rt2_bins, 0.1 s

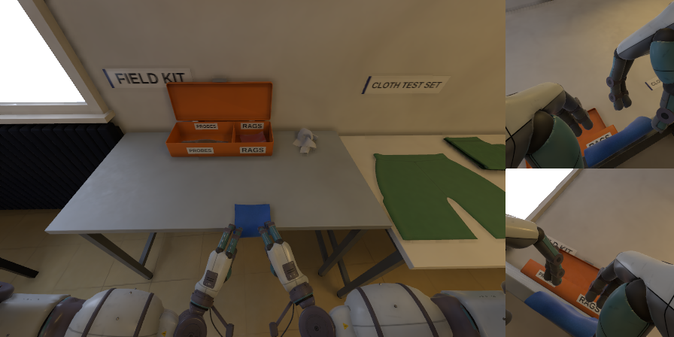R 461 -45 839, 77 30 -56, 52 20 83, 57, tips 21 19 153, 30 96 155, 6 97 154. L 460 62 821, 85 -30 -43, -40 14 -91, 73, tips 21 -12 153, 30 -105 155, 5 -105 155. Base. Head 0 45. Camera 196 0 1447, 71 0 -71, 0 -100 0

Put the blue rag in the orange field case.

0 131 129 124 130 122 126 122 128 129 128 128 127 128 128 127 128 128 128 128 128 128 128 97 128 128 128 128 128 128 128 128 128 128 128 128 128 128
